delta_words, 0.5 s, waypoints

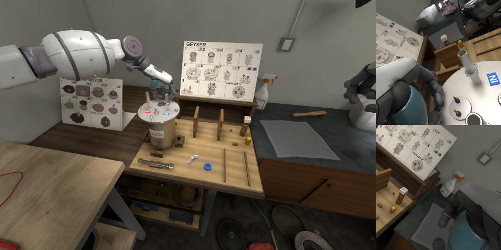R 472 210 329, -1 100 0, -1 0 100, 11, tips 24 36 133, 26 80 136, 9 54 93. L -116 353 625, -1 100 0, -98 -1 -18, 0, tips 18 -44 134, 34 -67 136, 9 -56 87. Base. Head 11 40. Camera 582, 0 64 77, 100 0 0

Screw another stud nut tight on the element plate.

R away 1 open 1t500500500m500500499 L right 1 down 2 away 1 tipaway 0 open 1t496503499i503496500m500500500 B500500500
